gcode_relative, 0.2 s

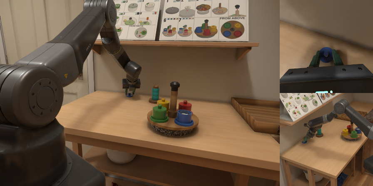R 768 343 889, 41 49 -77, 76 -65 0, 36. Base. Camera -36 -376 1168, 76 60 -25, 62 -78 3

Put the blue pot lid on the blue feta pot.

G91 G1 X-0.1 Y0.0 Z-0.1 A0.3 B-0.3 C0.0 S6.4
